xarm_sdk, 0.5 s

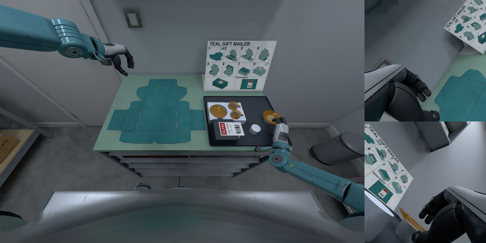R 465 -493 50, 77 -31 -56, 52 -21 83, 26, tips 14 27 124, 21 67 126, 4 67 125. L 598 239 290, 19 -7 -98, -92 33 -21, 30, tips 15 -24 124, 21 -69 126, 4 -69 126. Base. Head 0 56. Camera 110 0 606, 56 0 -83, 0 -100 0
right.set_servo_cartesian([464.9, -492.8, 49.9, 124.0, 0.0, 67.9])
right.set_gripper_position(227)
right.move_thumb(14.4, 26.6, 124.3)
right.move_index(21.1, 67.3, 125.5)
right.move_middle(3.6, 67.3, 125.1)
left.set_servo_cartesian([597.8, 238.6, 290.3, -168.0, -0.1, -109.9])
left.set_gripper_position(268)
left.move_thumb(15.1, -24.1, 124.5)
left.move_index(20.9, -69.4, 125.7)
left.move_middle(4.4, -69.3, 125.7)
base.move(0.0, 0.0, 0.0)
head.move(0.1, 56.2)

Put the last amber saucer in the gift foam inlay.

right.set_servo_cartesian([473.3, -496.1, 43.4, 124.1, 0.0, 67.9])
right.set_gripper_position(176)
right.move_thumb(15.4, 31.1, 124.3)
right.move_index(21.1, 63.3, 125.5)
right.move_middle(4.6, 63.7, 125.1)
left.set_servo_cartesian([597.7, 238.7, 290.4, -168.0, -0.1, -109.9])
left.move_thumb(15.3, -24.6, 124.8)
left.move_middle(4.4, -69.2, 125.8)
head.move(0.2, 56.0)
